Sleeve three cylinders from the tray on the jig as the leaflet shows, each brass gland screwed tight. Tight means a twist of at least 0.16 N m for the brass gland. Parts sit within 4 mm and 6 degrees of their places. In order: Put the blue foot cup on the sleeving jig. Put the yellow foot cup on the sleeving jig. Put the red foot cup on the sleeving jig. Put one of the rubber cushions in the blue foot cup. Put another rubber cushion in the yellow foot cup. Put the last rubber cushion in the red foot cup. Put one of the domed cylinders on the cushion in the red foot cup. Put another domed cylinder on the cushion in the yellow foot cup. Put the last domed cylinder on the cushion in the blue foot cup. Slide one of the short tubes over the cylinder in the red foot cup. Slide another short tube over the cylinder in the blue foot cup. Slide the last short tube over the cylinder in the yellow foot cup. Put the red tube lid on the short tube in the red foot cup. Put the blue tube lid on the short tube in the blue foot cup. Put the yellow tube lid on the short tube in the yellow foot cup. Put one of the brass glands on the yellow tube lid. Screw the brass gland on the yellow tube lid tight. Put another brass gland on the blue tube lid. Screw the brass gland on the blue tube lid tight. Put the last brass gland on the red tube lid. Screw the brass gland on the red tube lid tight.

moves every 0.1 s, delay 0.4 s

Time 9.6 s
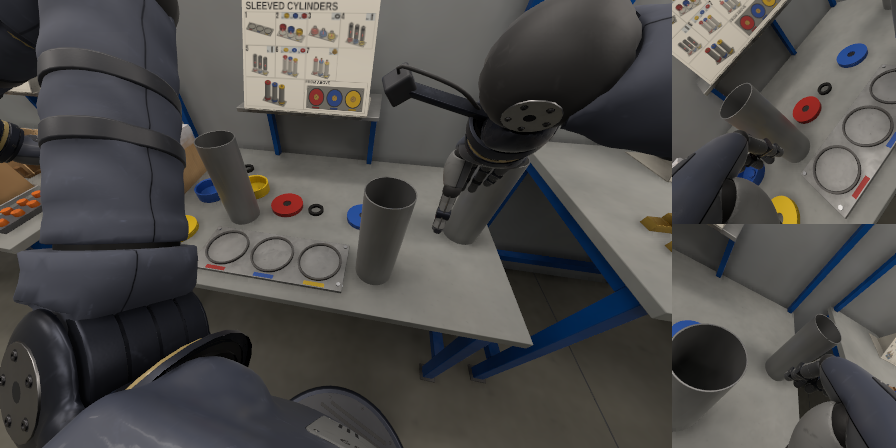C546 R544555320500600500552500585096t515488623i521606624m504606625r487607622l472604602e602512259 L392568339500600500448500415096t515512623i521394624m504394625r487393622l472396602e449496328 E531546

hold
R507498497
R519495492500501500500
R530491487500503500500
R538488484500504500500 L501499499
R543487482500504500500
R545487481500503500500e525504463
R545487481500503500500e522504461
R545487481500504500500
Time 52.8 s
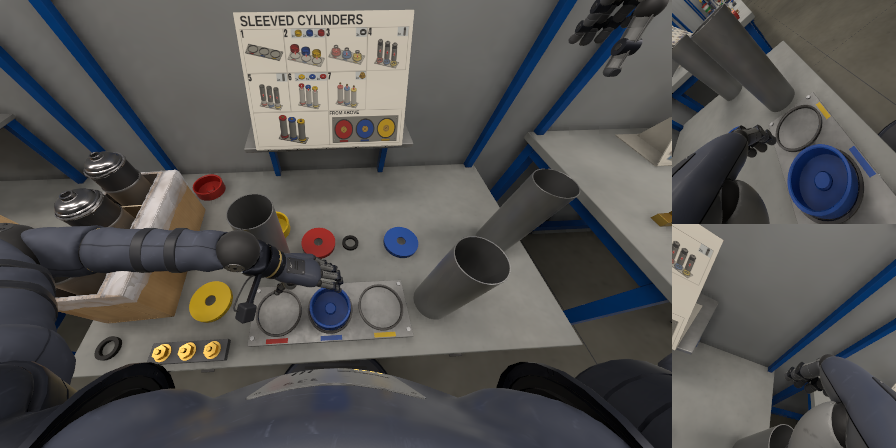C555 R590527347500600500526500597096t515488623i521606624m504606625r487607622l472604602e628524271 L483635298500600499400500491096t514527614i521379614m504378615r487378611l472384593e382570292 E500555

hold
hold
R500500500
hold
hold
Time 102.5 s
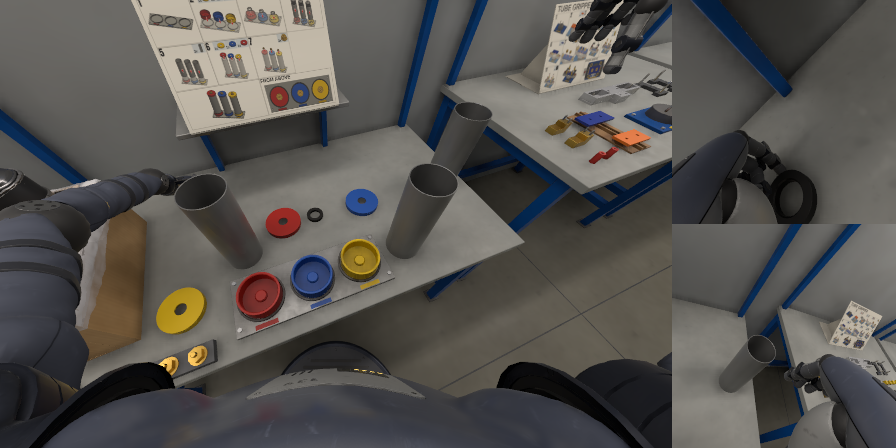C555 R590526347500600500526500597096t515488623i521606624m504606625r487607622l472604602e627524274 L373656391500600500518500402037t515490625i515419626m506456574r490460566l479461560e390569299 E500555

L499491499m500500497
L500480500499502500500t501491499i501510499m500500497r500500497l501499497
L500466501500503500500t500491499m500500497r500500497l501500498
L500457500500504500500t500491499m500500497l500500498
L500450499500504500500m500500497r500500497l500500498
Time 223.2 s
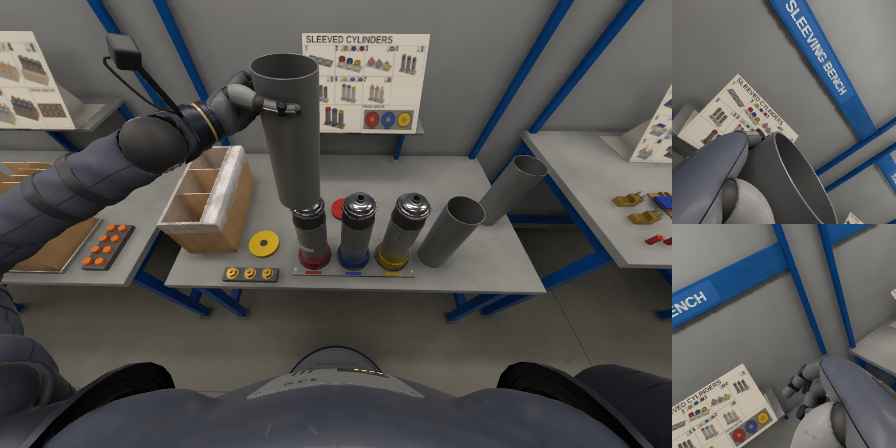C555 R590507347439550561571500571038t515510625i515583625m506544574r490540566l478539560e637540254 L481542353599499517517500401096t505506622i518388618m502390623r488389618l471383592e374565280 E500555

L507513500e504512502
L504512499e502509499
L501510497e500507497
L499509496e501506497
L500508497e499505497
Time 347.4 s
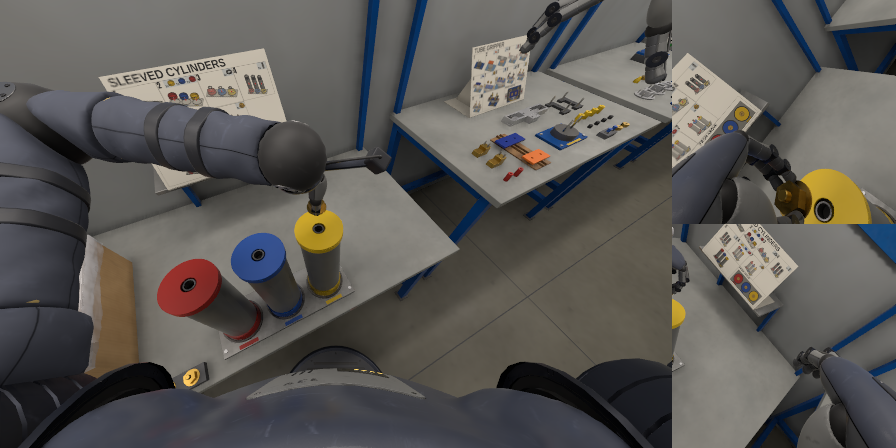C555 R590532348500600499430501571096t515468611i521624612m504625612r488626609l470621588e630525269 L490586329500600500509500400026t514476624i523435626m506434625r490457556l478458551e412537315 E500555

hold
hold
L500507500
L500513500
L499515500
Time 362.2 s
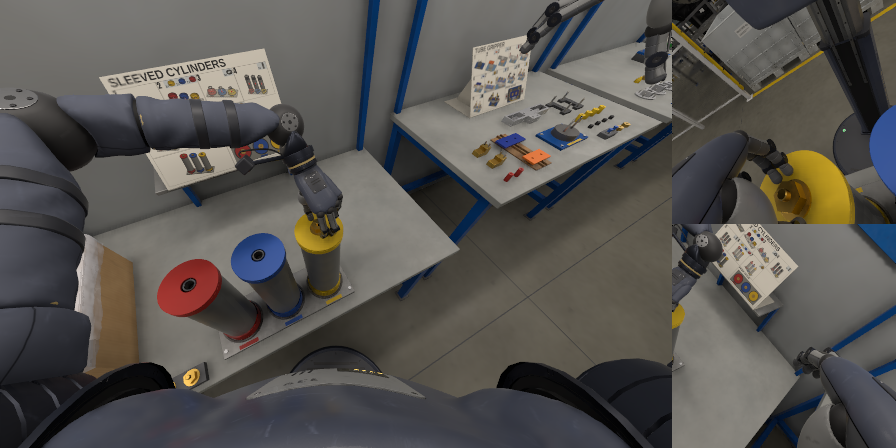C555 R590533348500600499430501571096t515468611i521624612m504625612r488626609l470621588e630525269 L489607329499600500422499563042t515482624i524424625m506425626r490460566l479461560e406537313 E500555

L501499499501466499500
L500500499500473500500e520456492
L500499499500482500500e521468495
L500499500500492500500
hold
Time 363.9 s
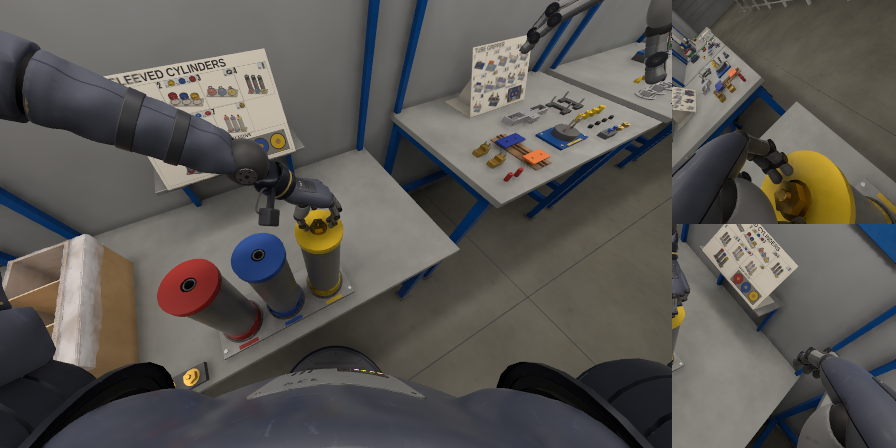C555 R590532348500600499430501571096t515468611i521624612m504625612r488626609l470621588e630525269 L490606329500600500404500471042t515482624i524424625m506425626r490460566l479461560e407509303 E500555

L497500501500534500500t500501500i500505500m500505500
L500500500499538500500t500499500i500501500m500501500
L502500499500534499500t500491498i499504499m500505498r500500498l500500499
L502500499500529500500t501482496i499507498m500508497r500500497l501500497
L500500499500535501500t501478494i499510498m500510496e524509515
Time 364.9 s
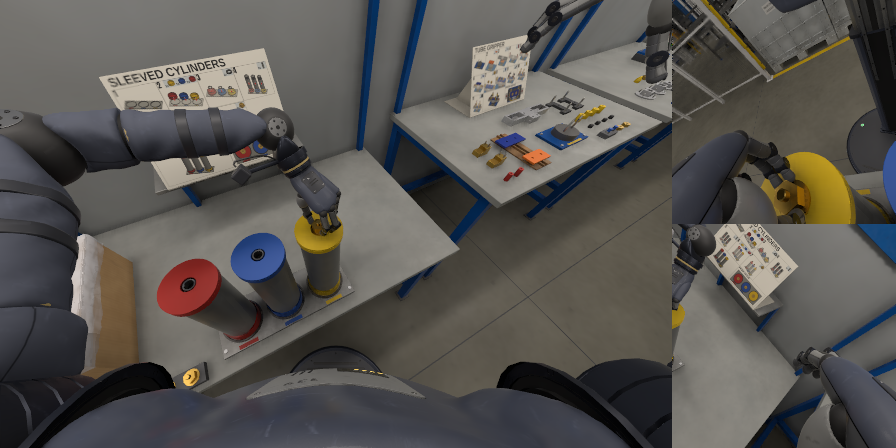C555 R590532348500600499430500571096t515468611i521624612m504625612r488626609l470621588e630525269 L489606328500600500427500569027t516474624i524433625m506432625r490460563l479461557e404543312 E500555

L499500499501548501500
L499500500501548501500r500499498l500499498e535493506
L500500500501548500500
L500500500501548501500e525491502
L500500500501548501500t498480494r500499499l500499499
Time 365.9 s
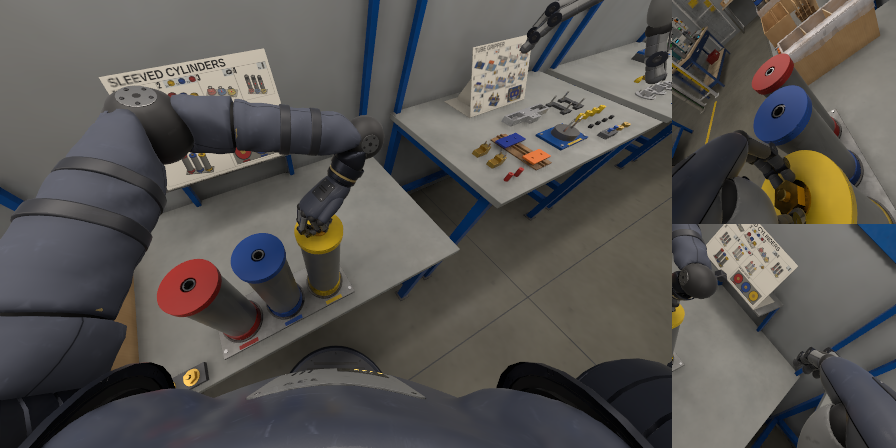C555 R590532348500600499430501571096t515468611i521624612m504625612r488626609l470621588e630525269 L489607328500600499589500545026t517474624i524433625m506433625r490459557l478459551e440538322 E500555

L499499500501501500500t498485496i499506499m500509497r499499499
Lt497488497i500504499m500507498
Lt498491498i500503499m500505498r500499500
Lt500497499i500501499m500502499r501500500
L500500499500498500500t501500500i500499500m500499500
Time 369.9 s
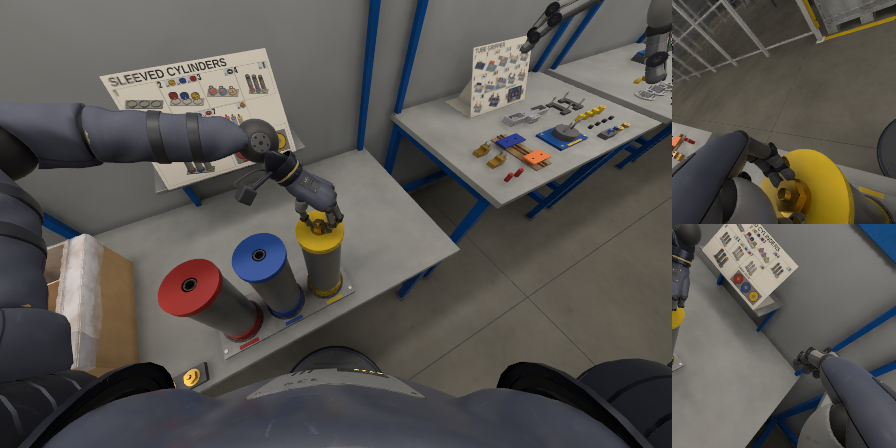C555 R590532348500600499430501571096t515468611i521624612m504625612r488626609l470621588e630525269 L490607329500600500408500540031t515477624i523431626m506430624r490460566l479461559e400539309 E500555

L499500499501535500500t500481495l501499498e529504513
L500500499501542501500t499481495r500500497l501499498
L501500500500545501500r500500497l500500498e540498513
L501500500500545501500e539491510
L500500500501545501500r500499497l500500498
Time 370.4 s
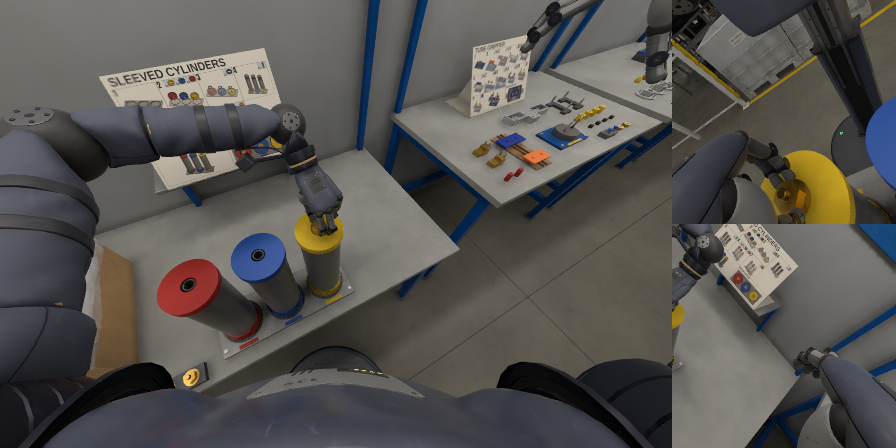C555 R590532348500600499430501571096t515468611i521624612m504625612r488626609l470621588e630525269 L489607329501600500453501588026t517474624i524433625m507432624r490460561l479460555e413544316 E500555

L499500500501545501500e532493505
L499500500501545501500
L499500501501545501500t500482495i499509498r500499499l500499499e524493502
L500500500501545501500
L500500500501541501500
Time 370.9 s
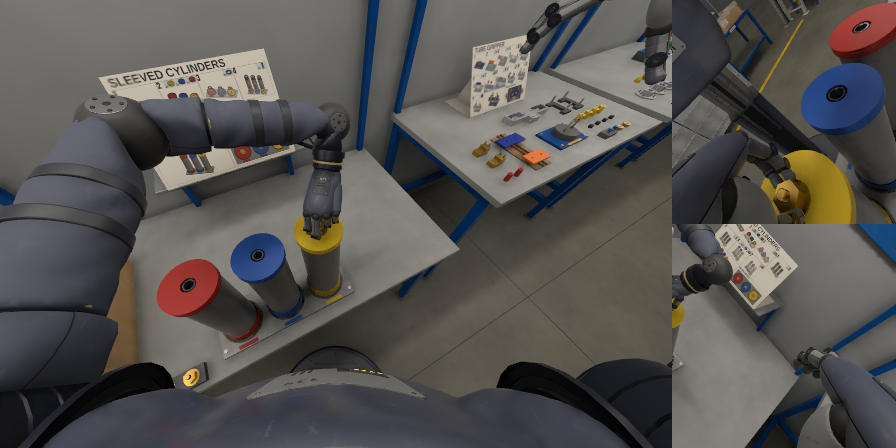C555 R590533348500600499430501571096t515468611i521624612m504625612r488626609l470621588e630525269 L489607329501600499536500593026t516474624i524433625m507432624r490459557l479460552e432542321 E500555

L500499500501533500500r499499499l500499499e508490499
L499500500501522500500t500483496
L499500500500511501500t500484496i498508498m499508498r500498499
hold
Lt499485496i499507498m500507498r500499500
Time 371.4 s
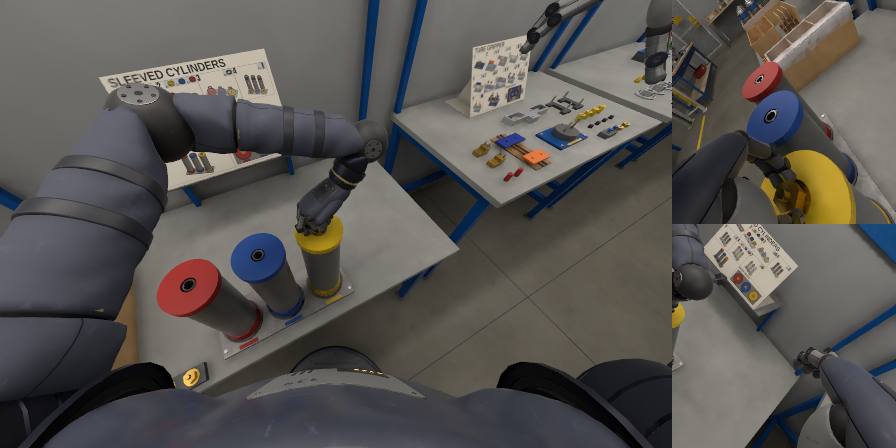C555 R590533348500600499430500571096t515468611i521624612m504625612r488626609l470621588e629525269 L489607329500600500589500546026t516474624i524433625m507432624r490459557l478459552e440540322 E500555

Lt499486497
Lt499487497
Li499506499m500506498
L499500500t499488497
Li499505499
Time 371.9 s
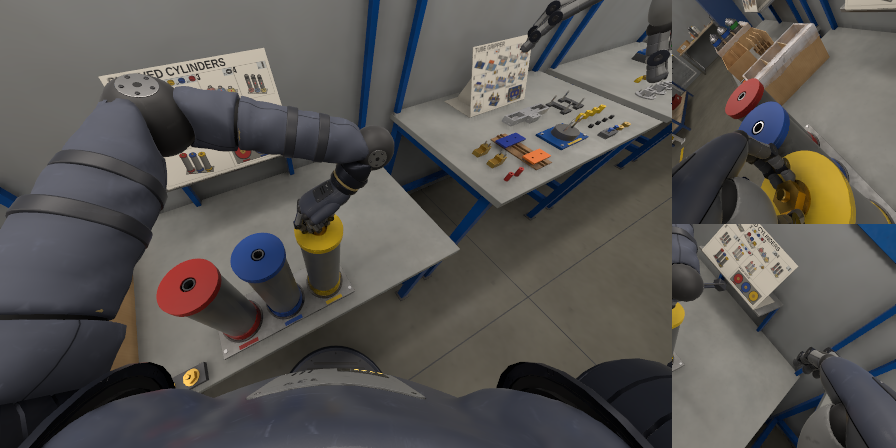C555 R590532348500600499430500571096t515468611i521624612m504625612r488626609l470621588e629525269 L489606329500600499595501532027t516475624i524433625m506432625r490457556l478458551e441537322 E500555

Lt499489497m500505498
Lt499490498i499504499
hold
Lt500490498m500504499
Lt500496499i500502499m500502499
L500500499500499499500t500501500i500499500m500499500
L500500499500492500500t500502500i500498500m500498500
L500500499500483500500t500503500i500497500m500497500
L500500500500473500500t500504500i500496500m500496500
L500500500500463500500t500505500i500493500m500495500r500502504l500501503e490505500
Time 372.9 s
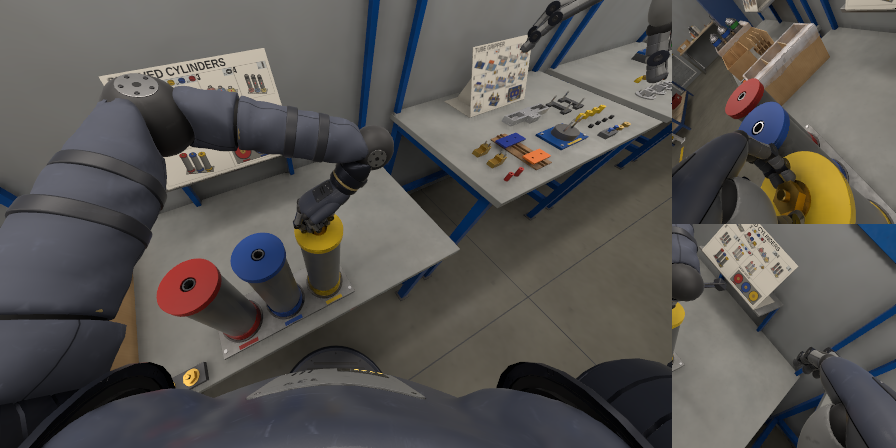C555 R590532348500600499430500571096t515468611i521624612m504625612r488626609l470621588e630525269 L489606329500600500595500533028t515476624i524433625m506432625r490457556l478458551e441537322 E500555

L500500500500455500500t500503500r500501503
L500500500500451500500r500502507l501502506e477505498
L499500499500450499500i500499500r500500504l500501503
L499500500500450499500r500500504l500500503e467504495
L499500500500450500500r500500502l500500502
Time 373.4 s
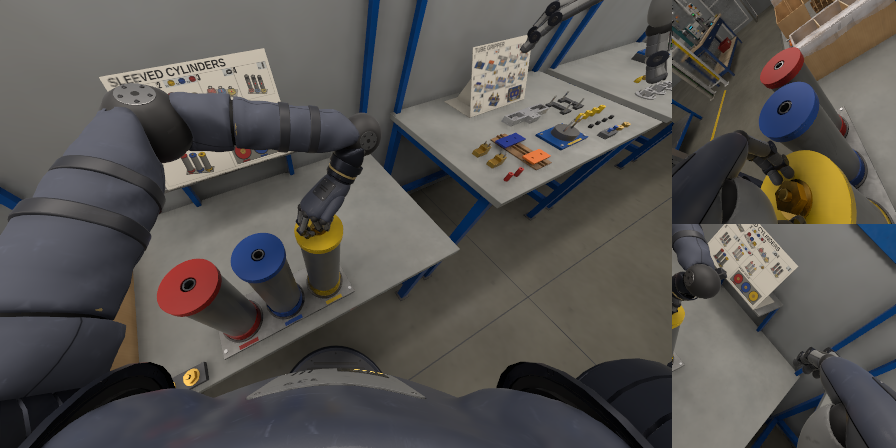C555 R590533348500600499430500571096t515468611i521624612m504625612r488626609l470621588e630525269 L489607329500600500560500580041t515482624i524426625m507426625r490458558l478459553e437541322 E500555

L500499500500450500500r500500502e460499489
L500499499501452499500
L500500499501456499500r500500502l501500501
L500500499500465499500r500501501e470494486
L500499500500474499500m500500501r500501501
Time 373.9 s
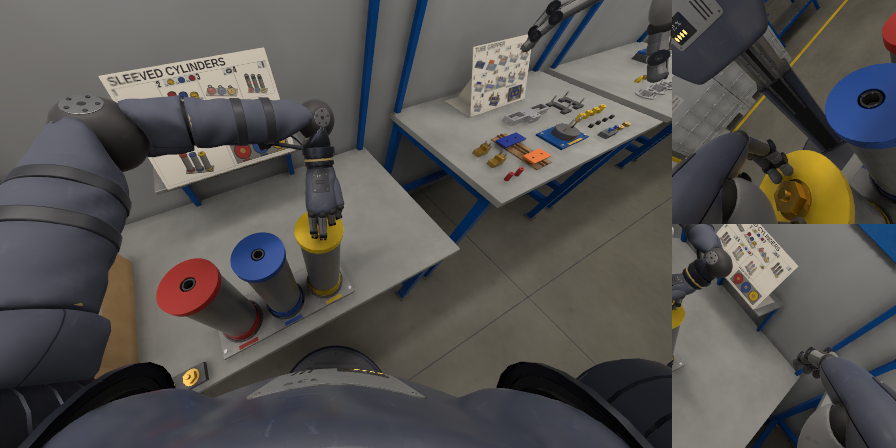C555 R590532348500600499430500571096t515468611i521624612m504625612r488626609l470621588e630525269 L489607329499600500468500595042t515482624i524424625m507425625r490459564l478460558e418542318 E500555

L500500500500485500500l500501501
hold
L500500500
hold
Lt500498500i500503500m500503500
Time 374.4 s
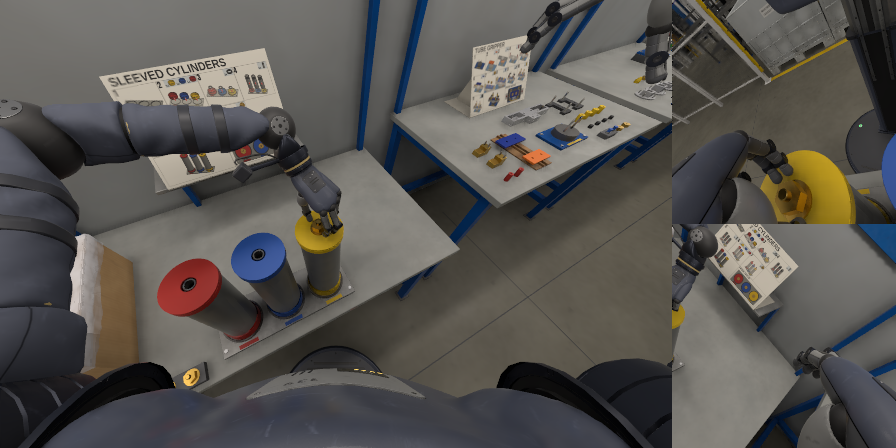C555 R590532348500600499430501571096t515468611i521624612m504625612r488626609l470621588e630525269 L490606329500600500421500562042t515482624i524424625m507425625r490460566l479460559e405540313 E500555

L500500500501508499500t500495500i500505500m500506500
L500500500501517500500i500505500
L501500500500520500500t500496500i500505500m500505500
L501499500500521500500t500496500i500504500e517501508
L500500499500522500500t500496500
L500500500500523501500t500494499i500502499m500504498
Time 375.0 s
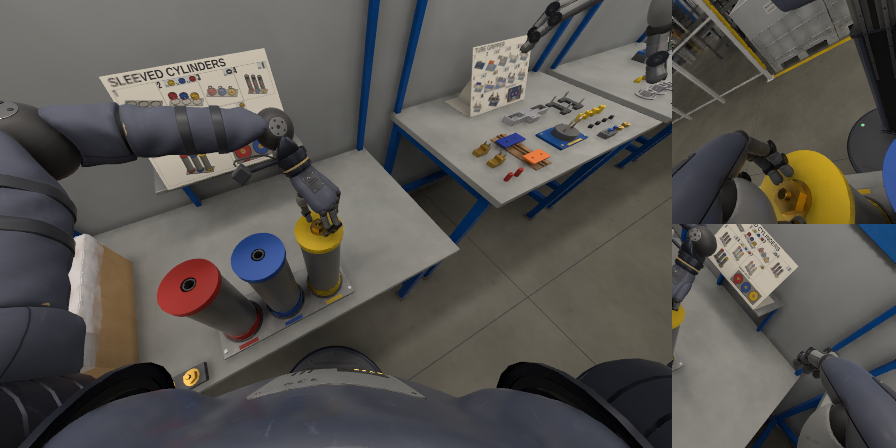C555 R590532348500600499430500571096t515468611i521624612m504625612r488626609l470621588e630525269 L489607329500600500426500567036t515479624i524428625m507429626r490460566l478461560e407541314 E500555

L500500500500532501500t501487497i499506498m499507497r500500497l501500498e528501510
L500500500500542500500t501481494i499509497m499510496
L500500500500547500500r500500497l501499497e538498510
L500500500500548501500t500480494i499511497m500511496r500500497l501499497
L500499500500548501500i499510498e532497505
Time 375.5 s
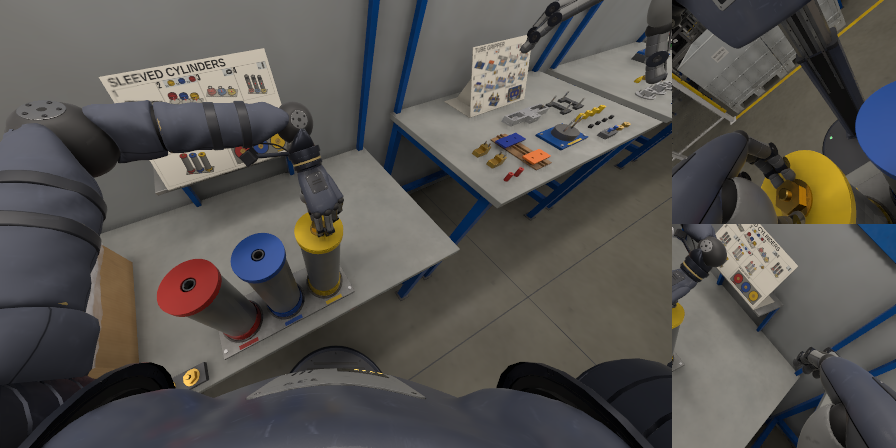C555 R590532348500600499430501571096t515468611i521624612m504625612r488626609l470621588e630525269 L489607329500600500462500592029t516476624i524432625m506433625r490460566l478461559e418543318 E500555

L500499500500548500500r500500497l500500498e528493503
L499500500501548500500r500500497l500500498
L499500500501547501500t499482495m500510497l500500498
L500499500501540501500t499484496i499508498m500509497r500499497l500499498e513492500
L500499500500530500500t499485496i499507498m500508497l500499498
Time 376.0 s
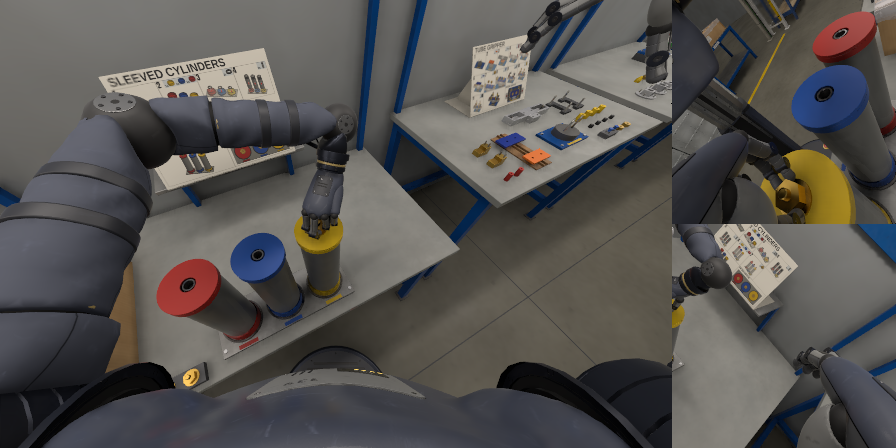C555 R590532348500600499430500571096t515468611i521624612m504625612r488626609l470621588e629525269 L489607329501600499549500587026t516475624i524433625m506433625r490460561l479460555e436541322 E500555

L500500500500517500500t499487497m500507498
Lt499488497i499506499r500499499l500499499
Li499505499m500506498l500499499
L500499500500500500500t499489498r499499499
Lt499491498i499504499m500505498
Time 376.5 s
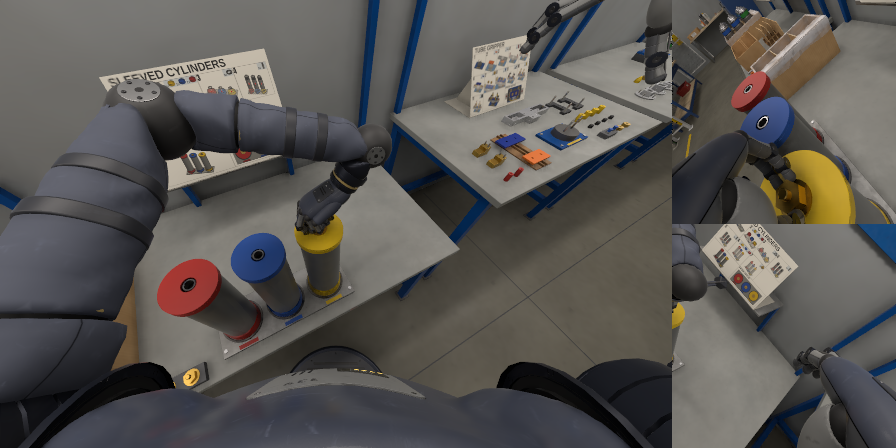C555 R590533348500600499430500571096t515468611i521624612m504625612r488626609l470621588e629525269 L489607329500600500595500533027t516475624i524433625m506433625r490459557l479459552e441539322 E500555

Lt500496499i500502499m500502499r500499500
L500500500500499500500t500501500i500499500m500499500r501500500
L500500500500492500500t500502500i500498500m500498500
L500499500500484500500t500503500i500497500m500497500
L500500500500474500500t500504500i500496500m500496500e496502500
L500500500500465500500t500504500i500494500m500494500r500501504l500501501
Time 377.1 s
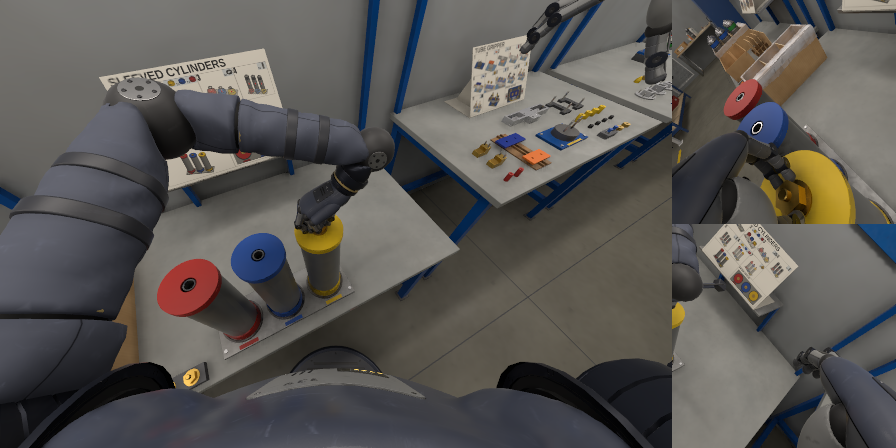C555 R590533348500600499430500571096t515468611i521624612m504625612r488626609l470621588e630525269 L489607329500600500595500531029t515476624i524432625m506432625r490458556l478458551e441539322 E500555

L500500500500459499500r499501503l500502505
L500500499500455499500r499501507l500502504e480507499
L499500499500453500500l501502504
L499500500500452500500l501501504e471502496
L500500500500452499500r500500502l501500504
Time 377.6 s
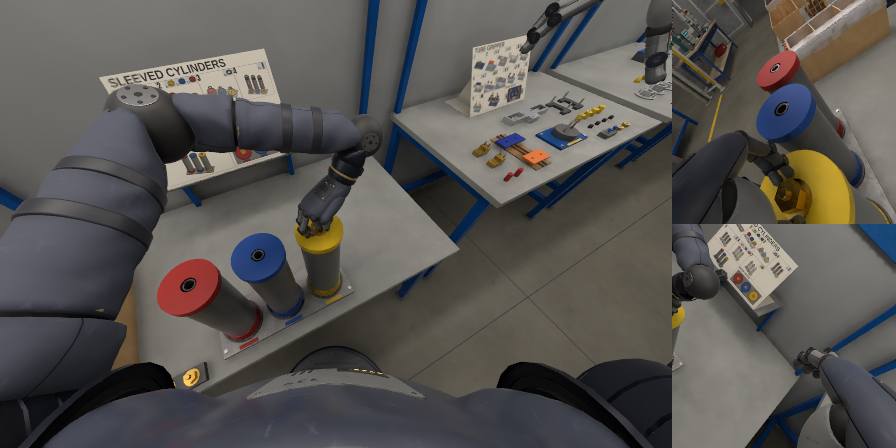C555 R590533348500600499430500571096t515468611i521624612m504625612r488626609l470621588e629525269 L490607329500600500571500571039t515481624i524426625m506426626r491459558l478459551e439540322 E500555

L500499500500453499500r500500502
L499500500500453500500e460500488
L499500499500453500500e460493485
L500500499501453499500r500500501
L500500500501452499500e463490481
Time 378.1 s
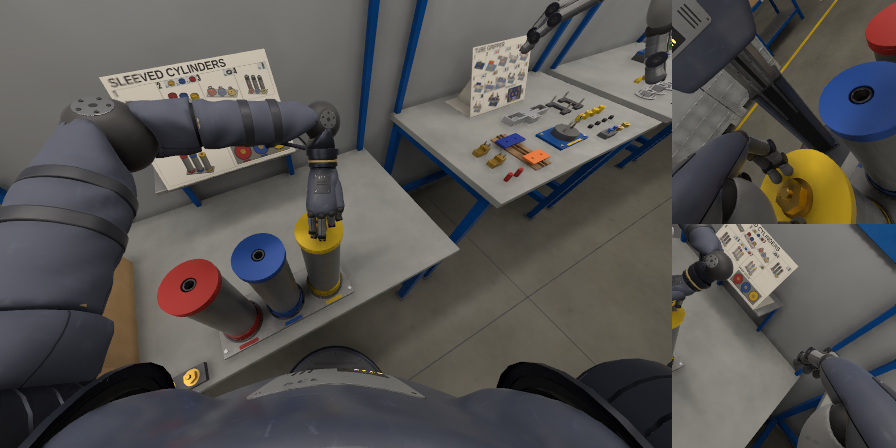C555 R590533348500600499430500571096t515468611i521624612m504625612r488626609l470621588e630525269 L490607329500600500487500599042t515482624i524425625m506425626r490459564l479461559e425543320 E500555

L500500499500452499500
L500500499501453499500e474479481
L500499499501458499500
L500499499501464499500e496465488
L500500499500469500500
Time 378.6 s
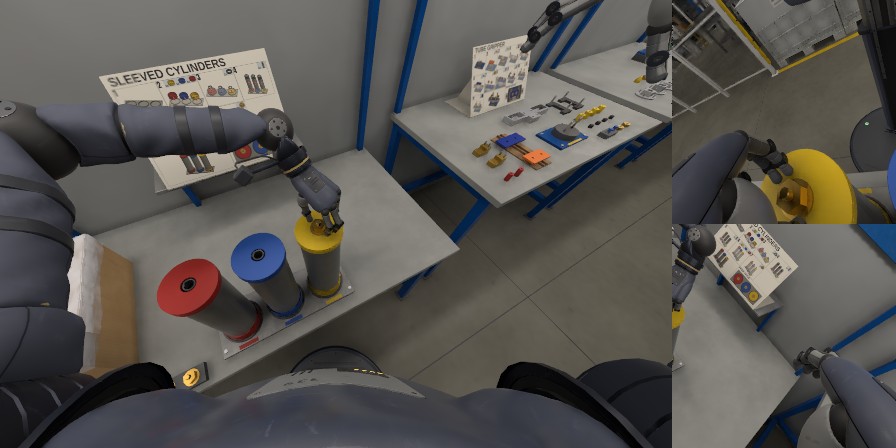C555 R590532348500600499430500571096t515468611i521624612m504625612r488626609l470621588e630525269 L490607329499600500413499550042t515482624i524425625m506425626r490459566l479461559e404540312 E500555

L500499499500475500500e508473495
L500499499500482500500e503487497
L500500500500491499500
hold
hold
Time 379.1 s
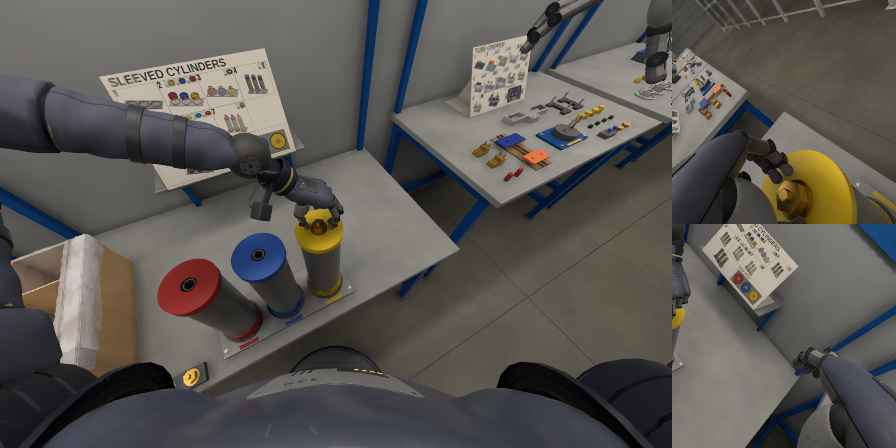C555 R590532348500600499430500571096t515468611i521624612m504625612r488626609l470621588e629525269 L490607329500600500403500477042t515482624i524425625m506425626r490459566l479461559e399522304 E500555

hold
hold
L501500499500495501500t500498500i500502500m500503500e499502500
L501500499500491501500t500495500i500505500m500506500e497505500
L500500499500490500500
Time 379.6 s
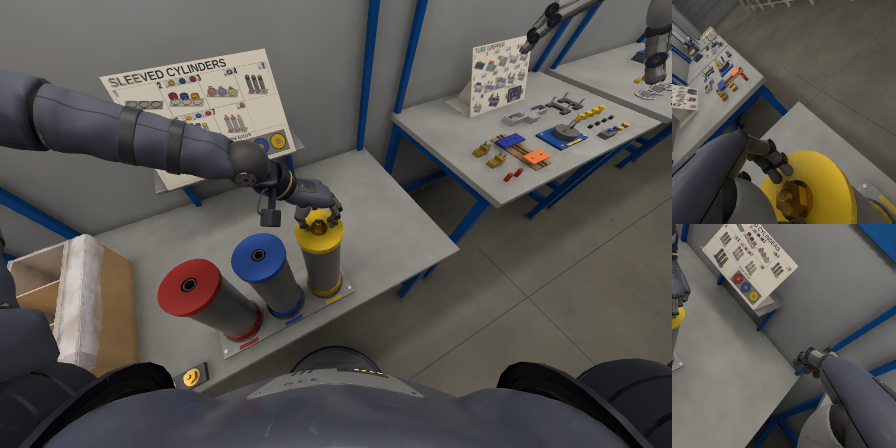C555 R590533348500600499430501571096t515468611i521624612m504625612r488626609l470621588e630525269 L490607329501600500405501470042t515482624i524425625m506425626r490459566l479461559e399521304 E500555

L499499500500491500500t500496500i500505500m500505500
L500500500500503500500t500499500i499500500m500501499e495506500
L500500500500517500500t500495499i500501500m500502499r500500499e494513501
L500500500500524500500t501487497i499505499m500505498r500500497l500500497e491525502
L500500501500526500500t502480495i499509498m500509497e490537503
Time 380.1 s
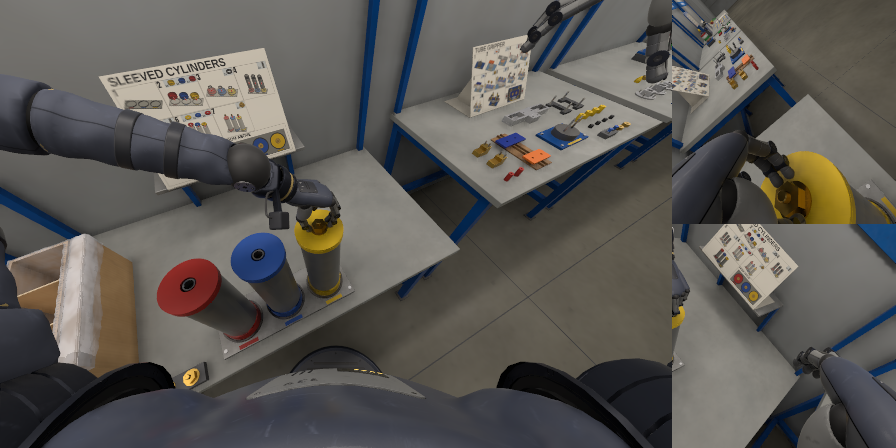C555 R590532348500600499430500571096t515468611i521624612m504625612r488626609l470621588e630525269 L490607329500600500409500458033t515478624i524429625m506430626r490459566l479461559e398522304 E500555

L500500500500527500500t501482495m500509497r500500497e493542504
L500500500500531500500t500481495i499509498m500512496r500500497l501499498e501538507
L500500500500538500500t499482495l501499498
L501501500500544500500r500500497l501499498
L501501500500547500500t499481495r500500497l500500498
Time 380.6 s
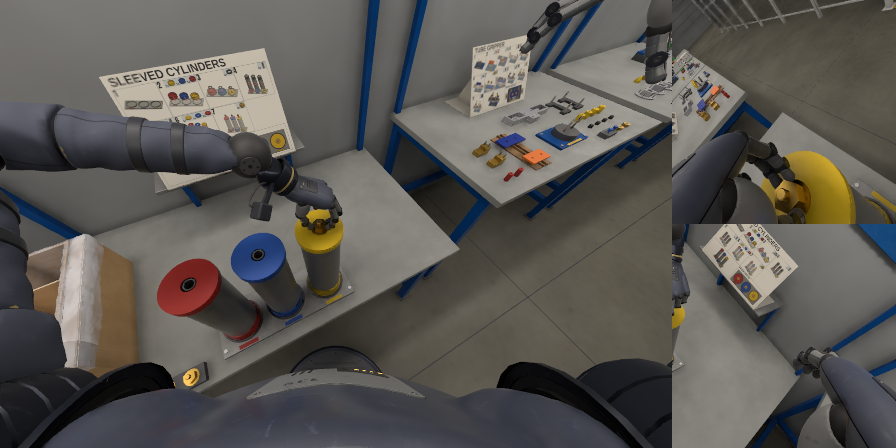C555 R590532348500600499430501571096t515468611i521624612m504625612r488626609l470621588e630525269 L490606329499600500400499492027t517474624i523432625m506432625r490460563l479461557e395533305 E500555

L501500500500548500500e535507520
L500500500500548500500t498481495i499507498m500510497r500499497l500500498
L500501500501548501500
L500501500501548501500t498484495i500506498m500509497l500499498e542494516
L500500500500548501500t498485496r500499499
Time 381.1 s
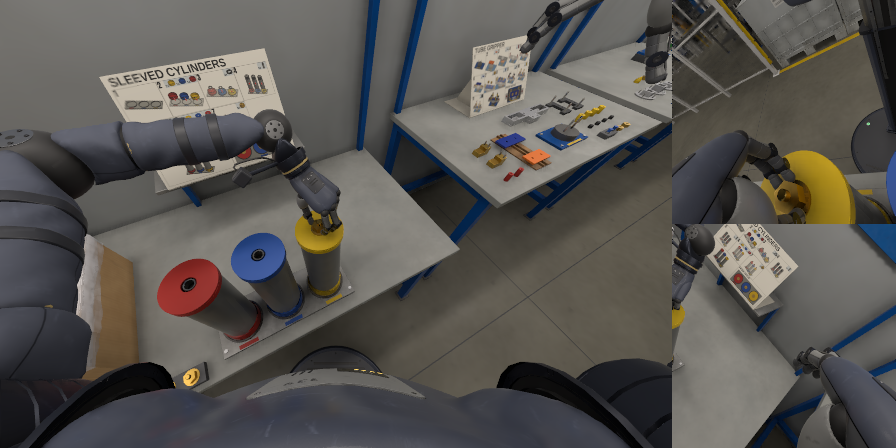C555 R590532348500600499430501571096t515468611i521624612m504625612r488626609l470621588e630525269 L490607329500600500424500565026t517474624i523433625m506433625r490460559l479460554e402549311 E500555

L500500500501548501500t498486496i500505499m500509497e539493510
L500501500501548501500i499505499r499499499
L500500500501549501500r499499499e534484505
L500500500501549501500e531478503
L500500501502548501500t498484496
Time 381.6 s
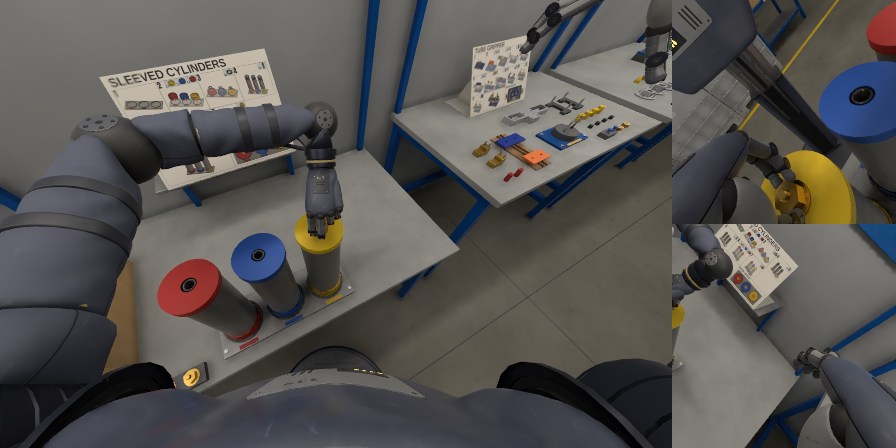C555 R590533348500600499430501571096t515468611i521624612m504625612r488626609l470621588e630525269 L489607329501600499514500599026t516474624i524433625m506432625r490458557l478459551e427548321 E500555

L500500501502544501500e518485500
L500500500501535501500e514477498
L499500500501524501500
L500500501501512501500
hold
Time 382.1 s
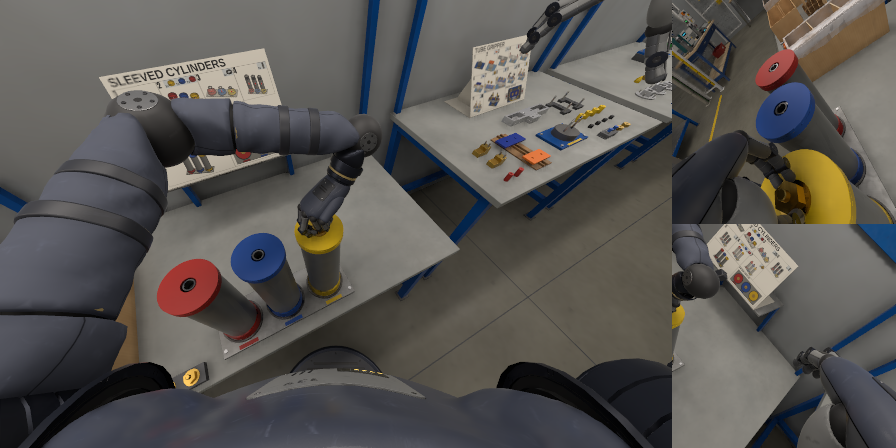C555 R590532348500600499430501571096t515468611i521624612m504625612r488626609l470621588e630525269 L489607329501600499586500551027t516474624i524433625m506432625r490457556l478459551e440540322 E500555

L499500500t498486497
hold
hold
Lt499492498i500503499m500505498
L500501500500498500500t500499500i500501500m500501500
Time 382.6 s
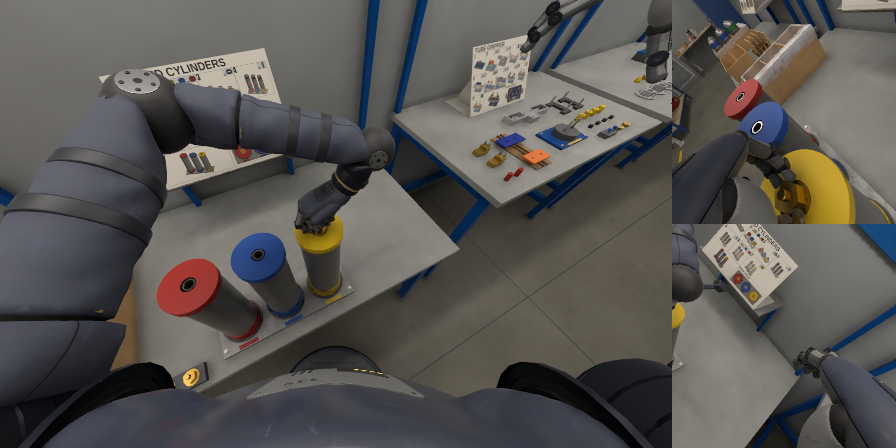C555 R590532348500600499430500571096t515468611i521624612m504625612r488626609l470621588e630525269 L489607329500600499595501531027t516474624i524433625m506432625r490457556l478459551e442536321 E500555

L500501500500490500500t500501500i500499500m500499500
L500500500500481500500t500502500i500497500m500498500e497501500
L500501500500469500500t500503500i500496500m500496500
L500500500501459500500t500505500i500494500m500494500r500501501l500501501e487507500
L500500500500452499500r501503503l501502503
L499500500500449499500r500502506l501502505e473506498
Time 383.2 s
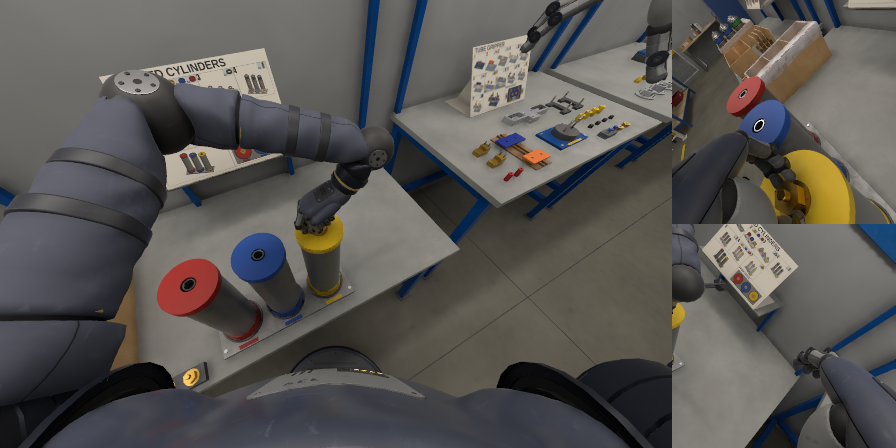C555 R590532348500600499430500571096t515468611i521624612m504625612r488626609l470621588e630525269 L489607329500600500593500537029t515476624i524433625m506431625r490457556l478459551e442537322 E500555

L499500499500447500500i500498500
L499499499500447500500r500500503e464501494
L499500500500447499500r500500502l500500502
L500500500500447499500r500500502e456498487
L500500499500447499500r500500502l500500502
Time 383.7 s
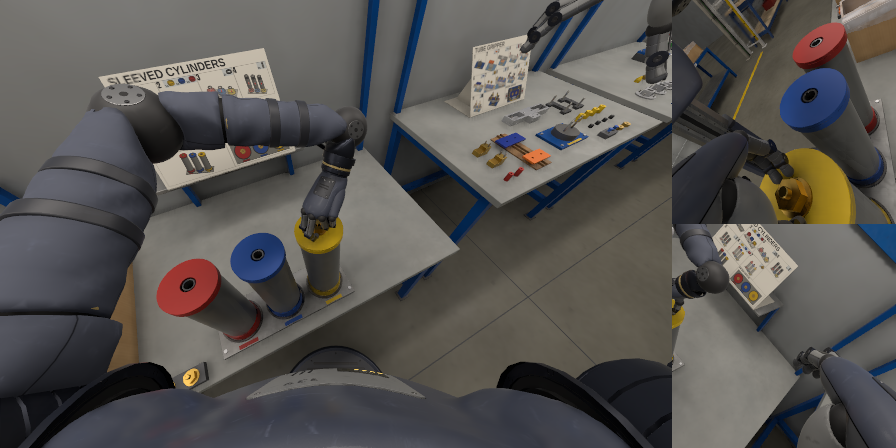C555 R590532348500600499430500571096t515468611i521624612m504625612r488626609l470621588e630525269 L490607329500600500529500596041t515481624i524426625m506425625r490460560l479461555e430541321 E500555

L500499500501447499500r500500502e457488480
L499499500501447499500r500500502l500500502
L500499499501448499500r500500502e470478479
L500499499501453499500
L500500499501458499500e498459486
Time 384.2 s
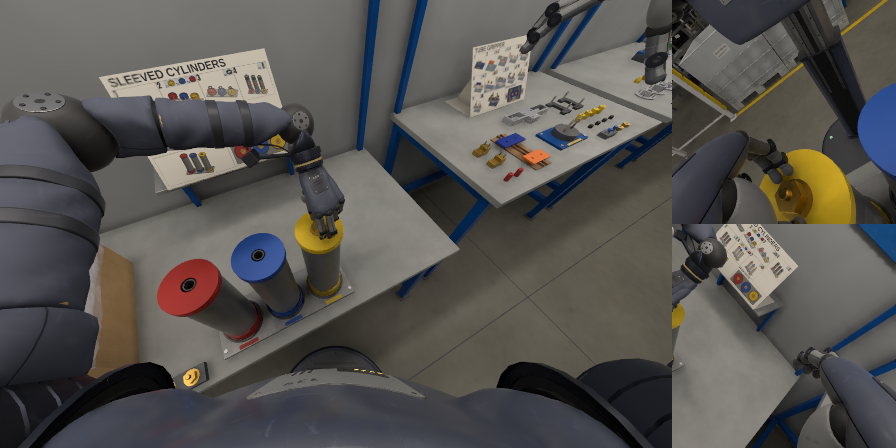C555 R590533348500600499430501571096t515468611i521624612m504625612r488626609l470621588e630525269 L490607329499600500441500581042t515482624i524425625m506425625r490460564l478461558e412540316 E500555

L501500499500465499500e508457490
L501499500500473500500e514463493
L500499499500485500500
L500499499500495500500
hold
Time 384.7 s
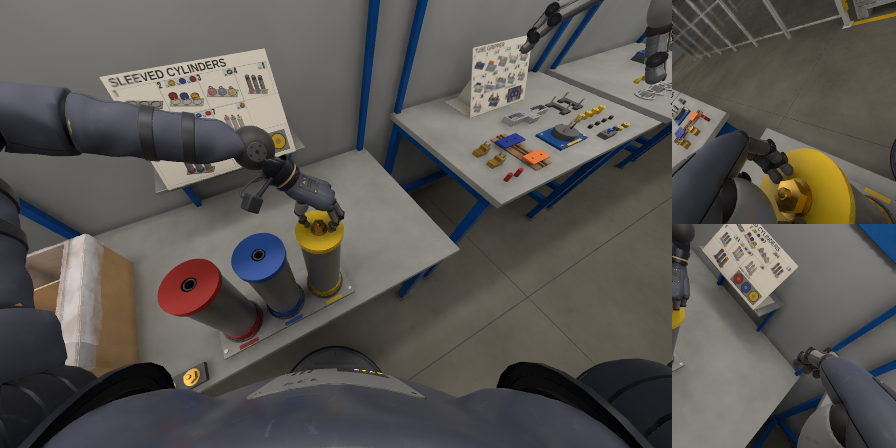C555 R590532348500600499430501571096t515468611i521624612m504625612r488626609l470621588e630525269 L490607329500600500400500500042t515482624i524425625m506425625r490460566l478461559e400525306 E500555

hold
L500501500500512500500t500497500i500502500m500503500e480535504
L500501500500525500500t500495500i500504500m500505500e470563506
L497501500500529500500t500495500m500505500e480561505
L497500500500535500500t500495500i500504500m500505500
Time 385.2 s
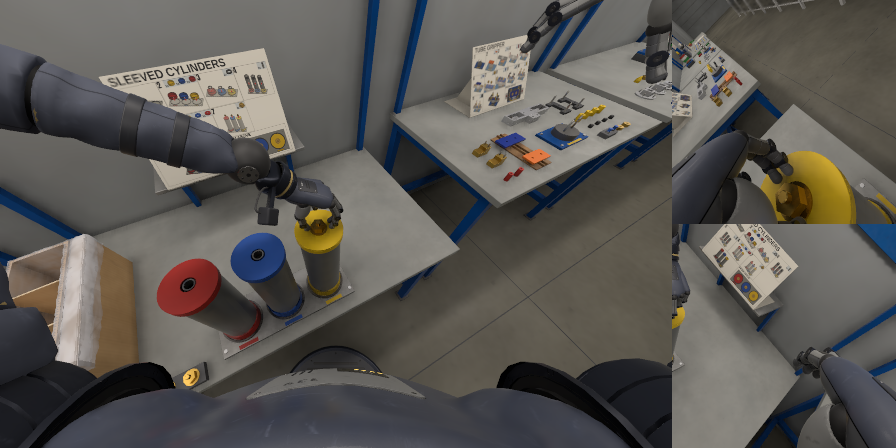C555 R590532348500600499430500571096t515468611i521624612m504625612r488626609l470621588e630525269 L490607329500600500403500474042t515482624i524425625m506425625r490460566l478461560e404514304 E500555

L499500500500542500500t500496500i500504500m500504500
L502500499500540500500t500499499i499500500m500501499
L502500499499532500500t500492498i499503499m500504498r500500499l501500499
L500500500500535500500t500491498r500500497l501500497e526508515
L498500500500545500500t500489498i500504499m500505499
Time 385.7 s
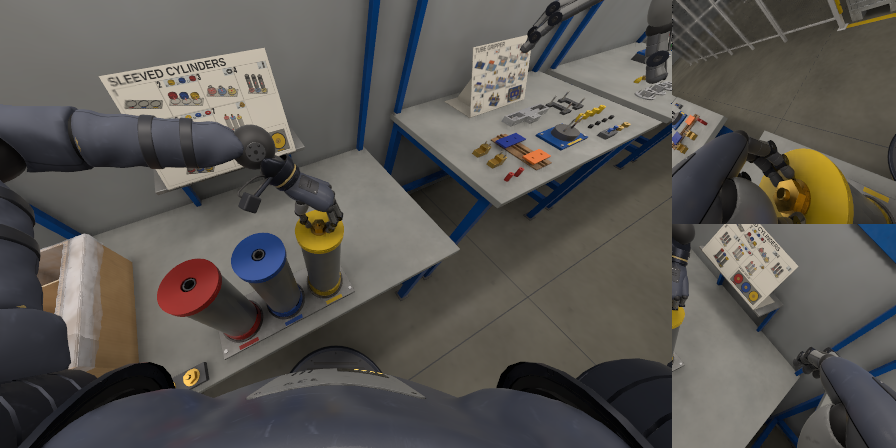C555 R590532348500600499430501571096t515468611i521624612m504625612r488626609l470621588e630525269 L489607329500600500404500527031t515476624i524429625m506430626r490460566l478461560e399541308 E500555

L499500500500552501500i500504500r500500497e544503519
L501500500500553501500t499489497i499505499m500506498r500500497l500500498e547498517
L501500500501553501500t499488497i499506499m500508498l500499498e545491513
L500500500501553501500t499486497i499506499r500499497l500499498
L499500500500545501500t497485496i500507499l500499498e534493506
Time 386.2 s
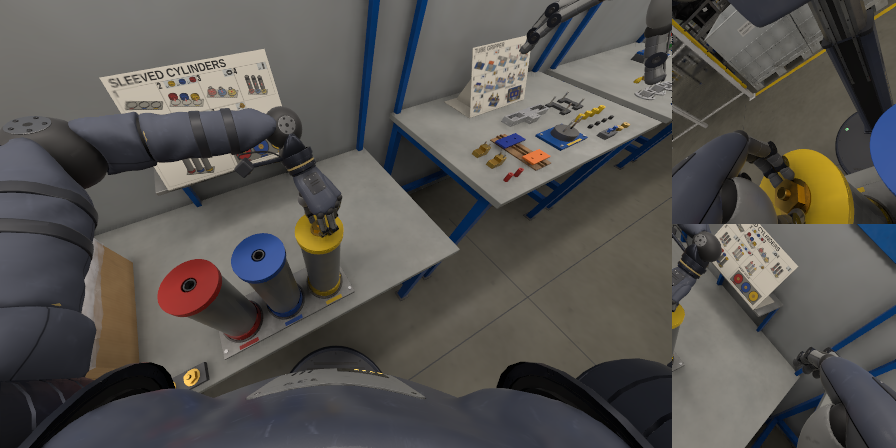C555 R590533348500600499430501571096t515468611i521624612m504625612r488626609l470621588e630525269 L489608329501600500450501587028t516474624i524431625m506431625r490460563l479461557e415547317 E500555

L498500500500535501500t494484496m500507498r500499498l500499498
L498500500501521501500t493483495i499507498m500509497r500499498l500499498
L500500500501508500500r500499498l500499498
Lt493486496i499504499m501507497
Lt492488496i500503499r500499498
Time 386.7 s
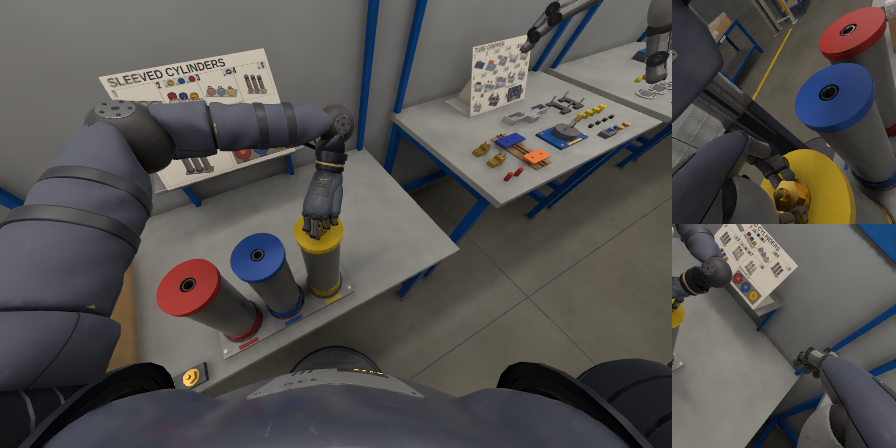C555 R590532348500600499430500571096t515468611i521624612m504625612r488626609l470621588e629525269 L489607329501600499534501594026t520473624i523432625m506432625r490459560l479460554e431544321 E500555

Lt493489497m501507498l500500499
L500500499t497495499i500502500m500503499r500499500
L501500499500500500500t501500500i499500500m499500500r500501501l500500501
L501500499500494500500t501502500i500498500m499499500l500500501
L501500499500487500500t500503500i500497500m500497500
L500500499500478500500t499504500i500496500m500496500e489501499
